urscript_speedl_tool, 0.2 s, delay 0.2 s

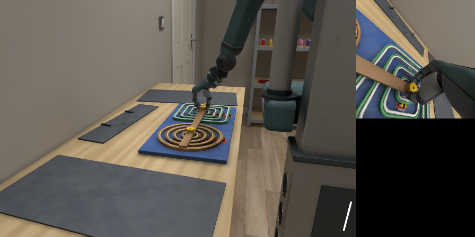R 105 347 1124, 12 98 18, -83 0 56, 22, tips 15 25 124, 21 63 126, 4 63 126. Base. Camera 400, 0 34 94, 100 0 0

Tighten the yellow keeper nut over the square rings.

speedl(in_tool([0.000, 0.000, 0.000, 0.00, 0.00, 0.00]), a=5)
rq_move(248)
set_thumb([0.000, 0.021, -0.012])
set_index([-0.001, -0.020, -0.010])
set_middle([0.001, -0.012, -0.005])
set_base([0.000, 0.000, 0.00])
